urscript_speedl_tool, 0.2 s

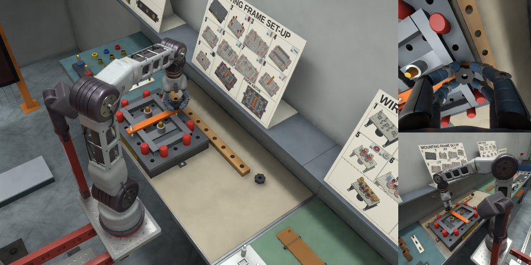R -89 1051 1132, 1 100 0, 98 -1 17, 16, tips 20 -16 145, 18 17 145, -18 18 146, -18 -18 146. Base. Camera 1161, 0 73 68, 100 0 0

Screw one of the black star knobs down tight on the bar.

speedl(in_tool([0.000, 0.000, 0.000, 0.00, 0.00, 0.00]), a=5)
rq_move(196)
set_thumb([-0.005, -0.033, 0.003])
set_index([0.000, 0.032, -0.002])
set_middle([0.000, 0.027, -0.002])
set_ring([0.000, -0.028, -0.002])
set_base([0.000, 0.000, 0.00])
